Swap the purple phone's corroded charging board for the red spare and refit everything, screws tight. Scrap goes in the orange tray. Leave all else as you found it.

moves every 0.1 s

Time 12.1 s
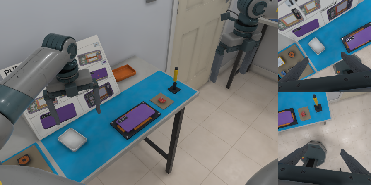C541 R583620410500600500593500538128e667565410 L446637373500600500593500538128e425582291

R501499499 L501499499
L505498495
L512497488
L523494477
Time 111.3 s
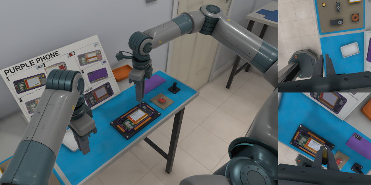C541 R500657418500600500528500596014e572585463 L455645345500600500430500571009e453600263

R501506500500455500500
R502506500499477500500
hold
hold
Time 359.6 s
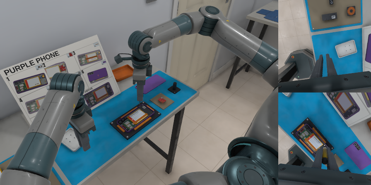C541 R500656418500600501509499600014e571587463 L452654354500600500431500572013e450602271

R501496500
hold
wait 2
R501499500500524501500e500494498
R501499500500549501500
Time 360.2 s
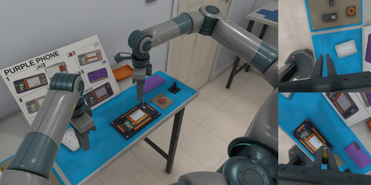C541 R500655418500600501515499599014e571586463 L452654354500600500431500572013e450602271

R502499500500567501500
R502499499499571500500e501487496
R502499500499572500500
R501500500499572501500
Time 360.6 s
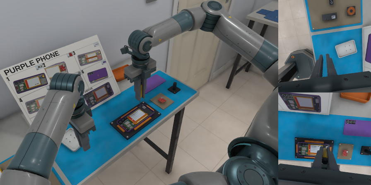C541 R500655418500600500583500555014e572580462 L452654354500600500431500572013e450602271

R501500500500572501500e500485494
R501499500500572501500
R501498500500572500500
R501499500500572500500e500483491
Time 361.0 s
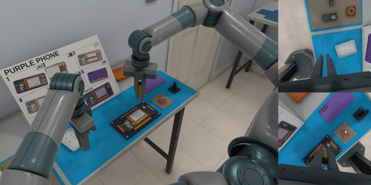C541 R500655418500600500596500472014e573575460 L452654354500600500431500572013e450602271

R501499500500572500500
R501499500500573501500
R501499500500573501500e501480489
R502499500500572501500
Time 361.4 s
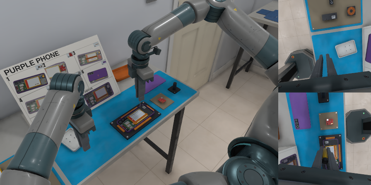C541 R499655418500600500539500408014e573568456 L452654354500600500431500572013e450602271

R502499500500572501500
R502499500500572500500
R501499501500572500500e498478482
R501499501500572500500
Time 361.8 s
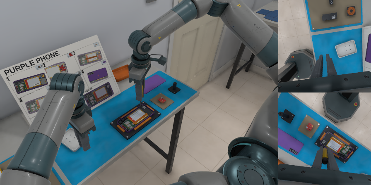C541 R500656418500600500455500411014e573560451 L452654354500600500431500572013e450602271

R501499501500573500500
R502499500500573500500
R502499500500572500500
R502499500501572500500e496477470
